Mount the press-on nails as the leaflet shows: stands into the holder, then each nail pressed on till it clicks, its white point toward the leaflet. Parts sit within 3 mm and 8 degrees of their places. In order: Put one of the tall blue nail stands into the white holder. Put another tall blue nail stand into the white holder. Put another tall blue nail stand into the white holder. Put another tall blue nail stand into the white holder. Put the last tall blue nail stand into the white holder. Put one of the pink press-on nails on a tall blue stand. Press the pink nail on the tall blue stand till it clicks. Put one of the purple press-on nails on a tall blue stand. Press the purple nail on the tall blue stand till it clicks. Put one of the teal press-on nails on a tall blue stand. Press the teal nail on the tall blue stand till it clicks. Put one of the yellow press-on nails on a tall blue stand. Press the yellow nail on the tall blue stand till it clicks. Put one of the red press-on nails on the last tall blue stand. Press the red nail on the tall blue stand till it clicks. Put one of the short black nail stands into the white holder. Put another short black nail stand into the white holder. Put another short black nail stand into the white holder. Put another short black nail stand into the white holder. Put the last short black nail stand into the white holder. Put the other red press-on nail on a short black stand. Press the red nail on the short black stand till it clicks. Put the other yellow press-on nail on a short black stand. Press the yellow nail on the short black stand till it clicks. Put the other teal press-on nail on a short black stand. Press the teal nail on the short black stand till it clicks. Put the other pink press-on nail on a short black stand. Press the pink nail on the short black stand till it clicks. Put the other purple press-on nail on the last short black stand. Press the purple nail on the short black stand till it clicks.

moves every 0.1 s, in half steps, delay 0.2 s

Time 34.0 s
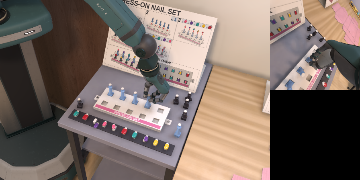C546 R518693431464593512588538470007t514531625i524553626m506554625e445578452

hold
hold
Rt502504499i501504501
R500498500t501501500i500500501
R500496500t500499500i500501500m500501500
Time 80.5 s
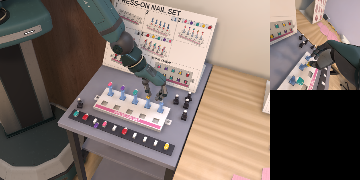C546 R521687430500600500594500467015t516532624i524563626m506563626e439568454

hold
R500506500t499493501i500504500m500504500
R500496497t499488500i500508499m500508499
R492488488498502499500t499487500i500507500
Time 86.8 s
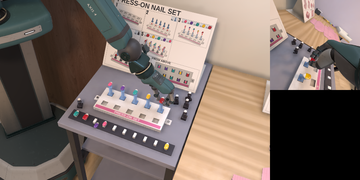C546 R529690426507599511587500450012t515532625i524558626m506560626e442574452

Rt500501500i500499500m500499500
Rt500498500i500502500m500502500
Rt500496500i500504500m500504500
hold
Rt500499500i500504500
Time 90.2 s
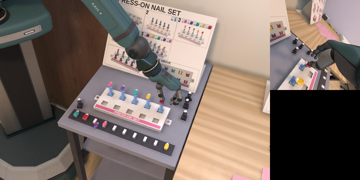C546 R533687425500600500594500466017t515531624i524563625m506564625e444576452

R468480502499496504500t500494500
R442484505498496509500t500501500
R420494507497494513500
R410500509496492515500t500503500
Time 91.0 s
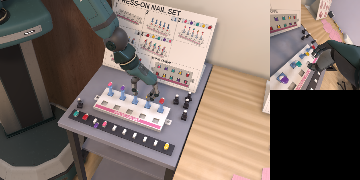C546 R509685427488599497596511473033t515523625i524570625m506571625e435562453

R404510507500492516500
R404510507500492516500
R406510508500494516500
R406512508500494516500
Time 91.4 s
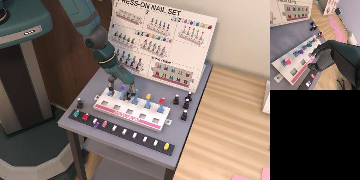C546 R488686429478597494596520479032t515523625i524570625m506571625e428556454

R406516508500494516500
R407518507501494514500
R414518505501496514500
R432516504501498511500
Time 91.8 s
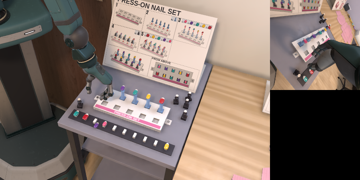C546 R467689431469595493594530483032t515523625i524570625m506571625e422551453

R453516503502498507500
R474512500
R490508497
hold
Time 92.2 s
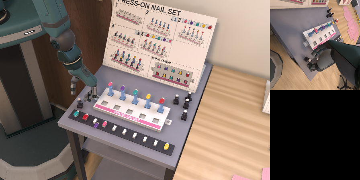C546 R454693432463593493592536486032t515523625i524570625m506571625e420550451

hold
hold
R500516500500500500500t500506500i500496500m500496500
R501530498
R501532498t500506500i500496500m500495500
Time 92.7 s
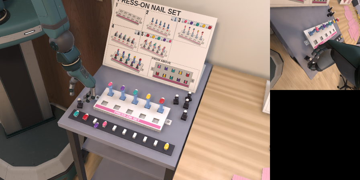C546 R453693432462592493592536486032t515523625i524570625m506571625e420551450

R501524498t500505500i500496500m500495500
R498516499t500505500i500496500m500495500
R500508500500500500500t500505500i500496500m500495500
R499504502t500505500i500495500m500495500
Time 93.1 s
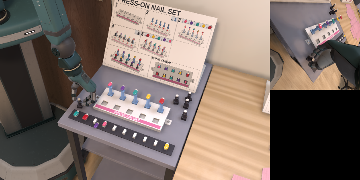C546 R453700432462592493592537486021t515529625i524565625m506565625e425555448

Rt500505500i500495500m500495500
R500500500t500500499i500495500m500495500
Ri499500500m500495500
Rm500495500
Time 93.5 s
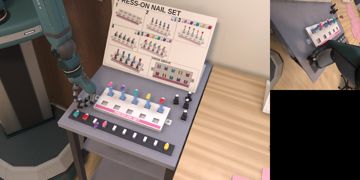C546 R453701432462592493592537486010t515535625i524560625m506559625e426556447

R500498500i500501500m500495500
R506486499500502500500t500502500i500498500m500500499
R514472501503506500500t500503499
R533468501504512498500i500497499m500501499
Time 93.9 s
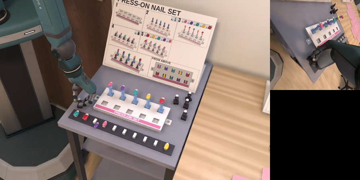C546 R453701432462592493592537486009t515533624i523560625m506554626e425556448

R548474501505518497500t500502500
R556482501508522496500
R558486501508522496500
R557492503508522496500
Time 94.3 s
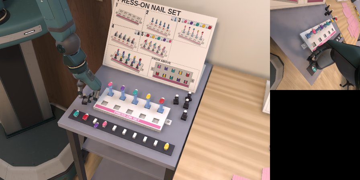C546 R460695432463593499591536479007t515534624i524558625m506554624e424553450

R554498503507520498500t501502499
R542506503507516498500
R529510503504512498500
R514510501
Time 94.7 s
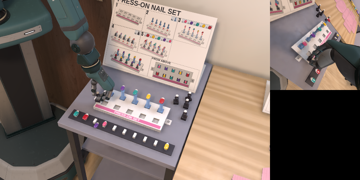C546 R472693433466593510587536466007t515534624i524558625m506554624e427555451

R506506499
hold
hold
hold
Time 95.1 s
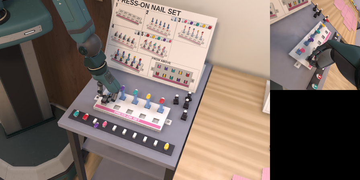C546 R476695433467593514585536462007t515534624i524559625m506554624e429558451

R500506500503508503500
R500512497506512505500
R500516497505508504500
R500516500502504501500
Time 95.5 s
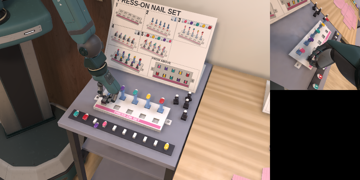C546 R476696433466593517584538460007t515534624i524559625m506554624e430558451

R500512500
R500506500
hold
hold
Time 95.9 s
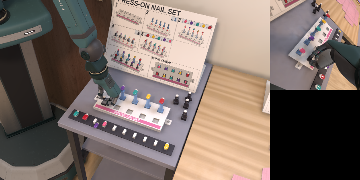C546 R476699433465592519582539458007t515534624i524559625m506554624e432561450

R500500500
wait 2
Rt500501500i500499500
R500498500t500499500i500501500m500501500
R500496500t500496500i500503500m500504500
R500494500t500494500i500505500m500506500
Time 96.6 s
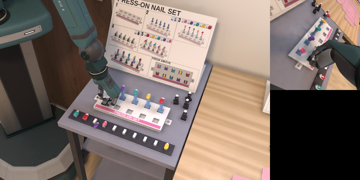C546 R476699433466592519582539458007t515534624i524559625m506554624e432561450

R500478500t500489500i500511500m500514501
R503460500t500492500m500513501
R523448500498494499500
R550444502497490497500
